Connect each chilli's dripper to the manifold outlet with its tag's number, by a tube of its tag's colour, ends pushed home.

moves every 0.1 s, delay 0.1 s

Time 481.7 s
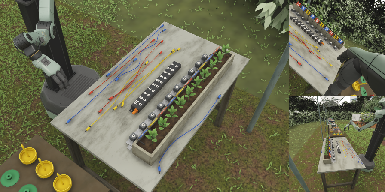C551 R382802520500600500587500451115t519487648i527625649m505626650r484626645e354788605

hold
B503500500
B510500500
B519500499
B528500499
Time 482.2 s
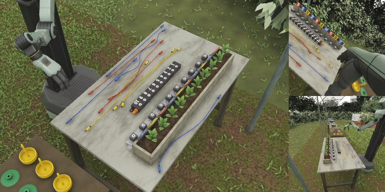C551 R385802518500600500587500451115t519487648i527625649m505626650r484626645e358788603

B536500499
B544500499
B550500498
B554500498
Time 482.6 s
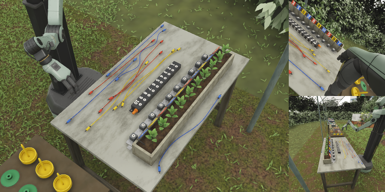C551 R401802508500600500587500451115t519487648i527625649m505626650r484626645e374788593

B557500498
B559500498
B559500498
B557500498
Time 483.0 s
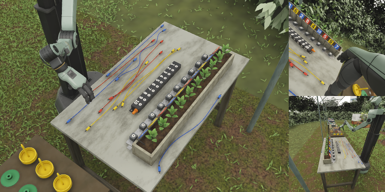C551 R426803494500600500587500450115t519487648i527625649m505626650r484626645e396788581

B554500498
B550500498
B544500499
B537500499
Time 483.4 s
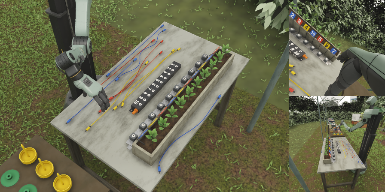C551 R442803484500600500587500450115t519487648i527625649m505626650r484626645e415788569

B528500499
B520500499
B510500500
B503500502
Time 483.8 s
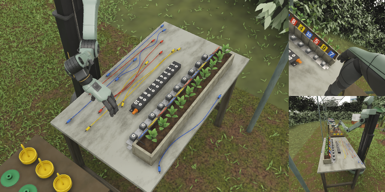C551 R450803479500600500586500450115t519487648i527625649m505626650r484626645e423787565

B499500506
B499500512
B500500519
B501500526
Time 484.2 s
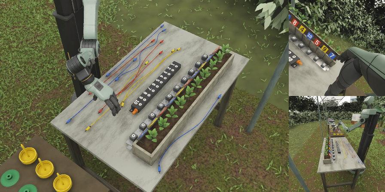C551 R456802481500600500589500453115t519487648i527625649m505626650r484626645e426788565

R502500500 B500500532
R501500501 B500500536
R500499501 B500500541
B500500546
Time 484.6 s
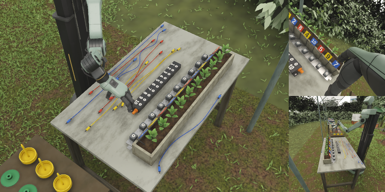C551 R474802487500600500593500463115t519487648i527625649m505626650r484626645e436788568

B500500551
B500500555
R501500501 B500500558
B500500561
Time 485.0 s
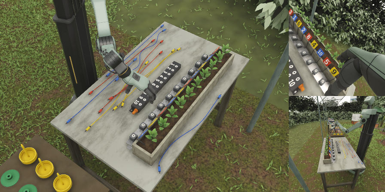C551 R501802500500600500598500479115t519487648i527625649m505626650r484626645e450788573

B500500564
B500500566
B500500567
B500500567
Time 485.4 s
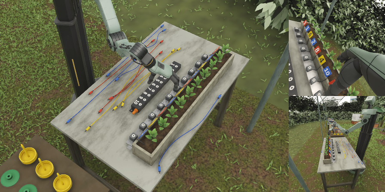C551 R530803522500600500600500499115t519487648i527625649m505626650r484626645e465788583

B500500567
B500500567
B500500566
B500500565
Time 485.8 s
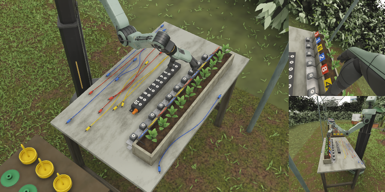C551 R555802550500600500598500520115t519487648i527625649m505626650r484626645e478788597

B500500562
B500500559
B500500556
B500500552
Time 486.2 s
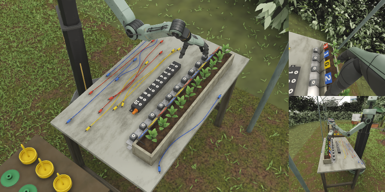C551 R571802579500600500593500538115t519487648i527625649m505626650r484626645e488788610

B500500548
B500500543
B500500538
B500500533
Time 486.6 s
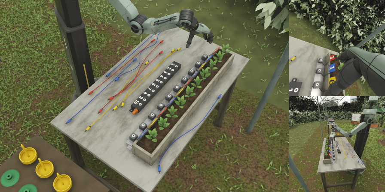C551 R580802602500600500587500550115t519487648i527625649m505626650r484626645e493788622

R499500499 B500500527
B500500521
B500500515
R500500499 B500500509
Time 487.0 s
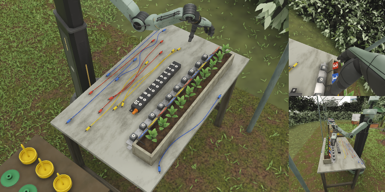C551 R583803614500600500583500556115t519487648i527625649m505626650r484626645e494788627

hold
hold
hold
R500503500e500503500
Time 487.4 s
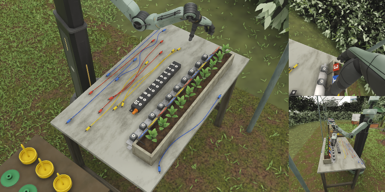C551 R583803614500600500583500556115t519487648i527625649m505626650r484626645e495788628

R500511500e500511500
R500518500e500518500
R500521500e500521500
R500518500e500520500
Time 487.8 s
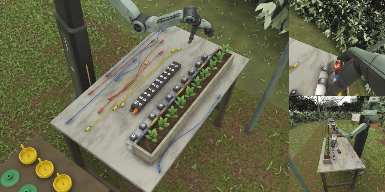C551 R583811614500600500583500556115t519487648i527625649m505626650r484626645e495794628

R500512501e500514500
hold
hold
hold
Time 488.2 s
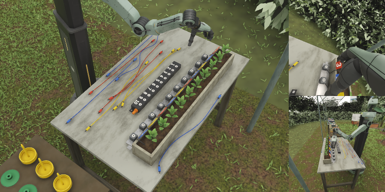C551 R583813614500600500583500556115t519487648i527625649m505626650r484626645e495798628

hold
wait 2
Ri498500500m500485500r500494501
Ri495500500m500453488r500468498
Ri493500499m502433460r501430472
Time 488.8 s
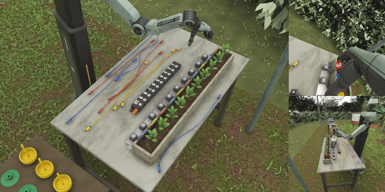C551 R583813615500600500583500556115t519487648i526625649m505617650r484623646e495798628

Rm503446443r503431442
Rm503474454r506460442
Rm501494477r503490465
Rm500499493r500498489
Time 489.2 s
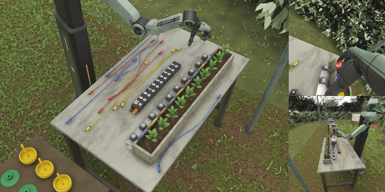C551 R583813614500600500583500556083t519487647i520625648m508553593r487549589e495798628

Rr500500494
hold
hold
hold
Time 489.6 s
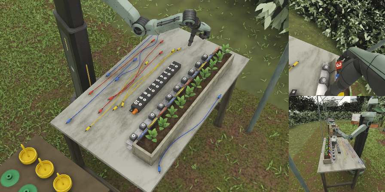C551 R583813615500600500583500556083t519487647i520625648m508553590r487549580e495798628

R492506516496493497500t500502501i499491502
R483513532492486494500t500506501i499488502
R479517541491482492500t500509501i500486501
R478517542491480490500t500511501i500488500
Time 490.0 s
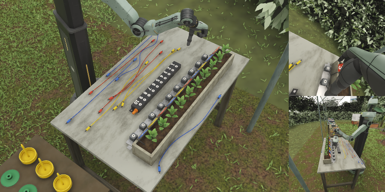C551 R579816623507599493574500567075t520490648i519615650m508553590r487549580e489807635

R477518542492479490500t500509501i500489500
R477519541493479490500t500506499i500490500
R477519541494479489500t500505498i500489500
R477519541495479488500t500507499i500489500
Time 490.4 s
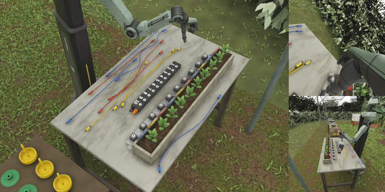C551 R569825643530594485546499589055t520502649i519599650m508553590r487549580e476819646

R477519540496479488500t500509500i500489500
R477519539497479488500t500510500i500489500
R477519539498479487500t500511500i501489500
R478519538499479487500t500511500i501488500
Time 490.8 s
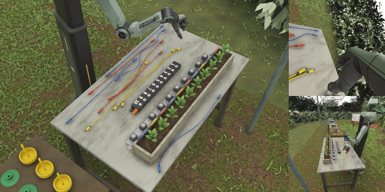C551 R559833662552585493515499599037t520514649i520586650m508553589r487549580e460828654

R478519537500479487500t500511500i501489500
R478520537501479487500t500511500i500495500
R479520537502479488500t500511500i500496500
R479519536503479488500t500511500
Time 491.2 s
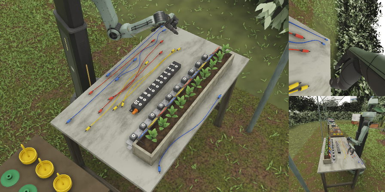C551 R550841679567573512483499599019t520527649i521577650m508553589r487549580e445833660

R479520536505479488500t500511500
R480520536506479489500t500507499i501491498m500500499r500500499
R481520535506479489500t500499500i500499500m500500501
R482521534506479490500t500501500i500501500
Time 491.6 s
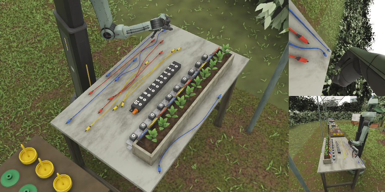C551 R542849697571559540452498588006t520536648i521570649m508553589r487549580e437834662

R484521530505482493500t500504499i500498499m500499500
R487520524504487495500t501515496i502488496m500500496r500500497
R492521516502493498500t500501500i500502500m500500499r500500501
R496519509t500501500i500501500r499500500
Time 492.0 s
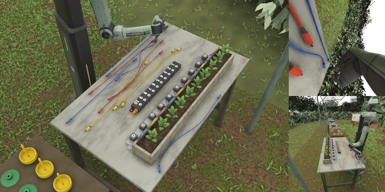C551 R536857708566550556436498577000t520544646i522565647m508552588r487549578e435834663

R498512503t499493503i498509503m500500502r500500502
Rt500497501
Ri499504501
Rt500499500
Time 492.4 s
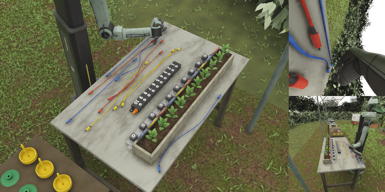C551 R535861709565550557435498576006t520538649i521574650m508552589r487549580e435834663

R500501500
R500506499
R500511499501499500500
R500513499
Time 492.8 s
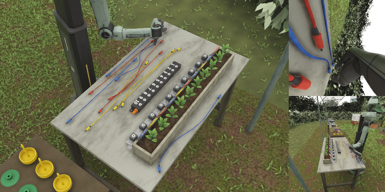C551 R535864709565550557435497576007t520538649i521574650m508553589r487549580e435834663

R500513499
R499511500
R499509500t500502500i500499500
R500506500t500501500
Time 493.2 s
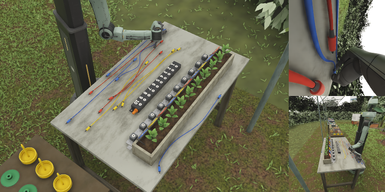C551 R535869709565549558435497576006t519538649i521575650m508553589r487549580e435834663

Rt501505499i501496499m500500499r500500499
Rt501508498i501492498m500500496r500500496
hold
R500503500499500500500t501505499m500500496r500500496
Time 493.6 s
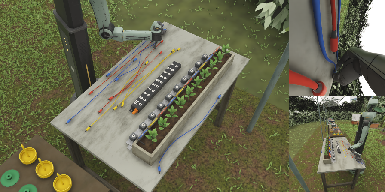C551 R535869709565549558434497575000t519544647i521574650m508553586r487549577e435834663

R501502499m500500496r500500497
R501500499m500500496r500500497
R501496499t500502499i501493498m500500496r500500497
R501491499t501503499m500500496r500500497
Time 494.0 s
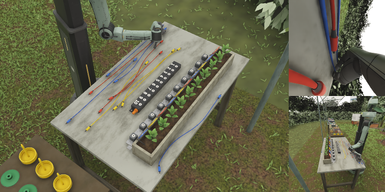C551 R535867709565549558435497576000t520545647i522569649m508553581r487549572e435834663

R500487500t500501500i500500501m500500496r500501497
R499484501t500499501i499502501m500500498r499501498
R499483501m500500501r499501500
R500486500t500501500i500498499r500500502
